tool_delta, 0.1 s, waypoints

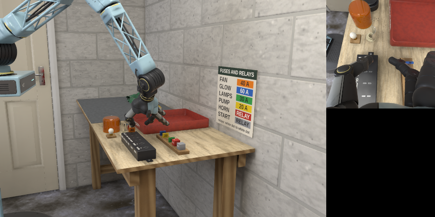R -105 342 1289, -21 77 60, 93 -2 36, 43, tips 0 -34 175, 30 122 159, 0 33 178, -30 122 159. Base. Camera 434, 0 21 98, 100 0 0

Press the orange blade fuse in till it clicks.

R490500512499500500501t500499501i500503497m500500500r500503497 B500500500
